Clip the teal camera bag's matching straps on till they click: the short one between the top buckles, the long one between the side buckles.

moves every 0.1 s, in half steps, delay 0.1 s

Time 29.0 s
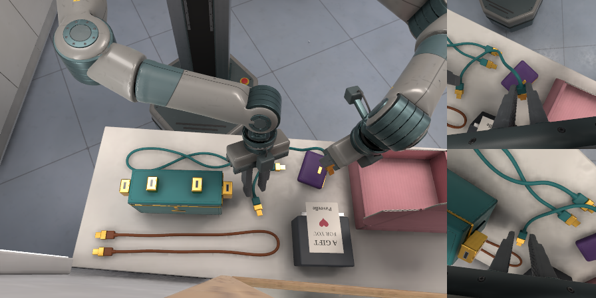C568 R519690297502595467593510535029e437615346 L563677313492599513587500549019e614623374

R506528486502524492500
R504530490
R502528494500508498500
R500526496
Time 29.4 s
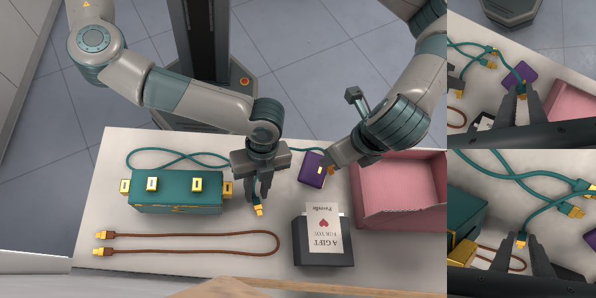C568 R520696294501595468597507523029e440619348 L563677313492599513587500549019e614623374

R500520498
R498512498
hold
hold
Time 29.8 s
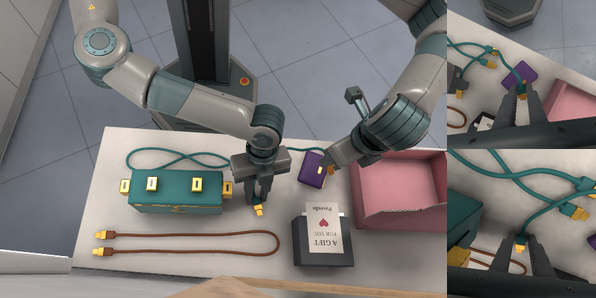C568 R520699293501595468597507523029e442622348 L563677313492599513587500549019e614623374

R498498502498500498471
hold
R498498502500500500500
hold
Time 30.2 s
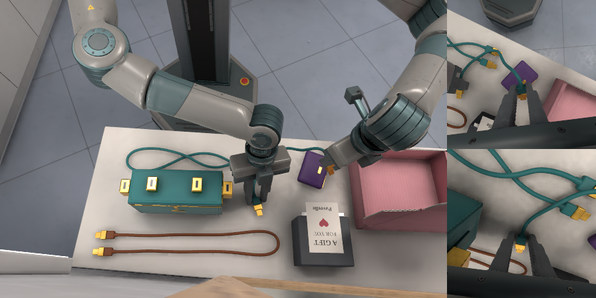C568 R520699293502595468597506522029e441622348 L563677313492599513587500549019e614623374

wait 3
R498498502
hold
hold
R498490502 L496496502500498500500
R498480504 L492494502502496502500
